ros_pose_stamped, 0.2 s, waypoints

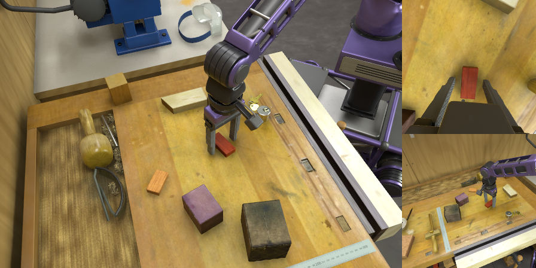R 257 603 16, 5 -2 -100, -42 -91 0, 56. Camera 44 1041 649, 33 -54 -78, -88 -47 -5
pose: {position: {x: 0.2565, y: 0.6033, z: 0.0155}, orientation: {x: 0.976, y: -0.216, z: 0.026, w: 0.006}}
gripper: {position: 0.0560}

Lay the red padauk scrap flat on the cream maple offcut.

pose: {position: {x: 0.2556, y: 0.6029, z: 0.0135}, orientation: {x: 0.976, y: -0.216, z: 0.026, w: 0.006}}
